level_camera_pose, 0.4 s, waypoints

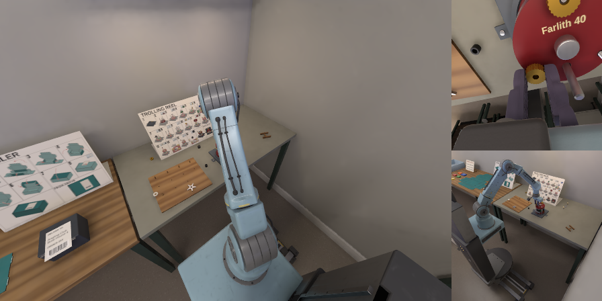R -36 595 648, 0 100 0, 84 0 55, 19. Base. Camera 1512, 0 70 72, 100 0 0
R491649412500600500584500555019 B500500500

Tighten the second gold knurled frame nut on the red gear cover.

R491649414500600500594500467009
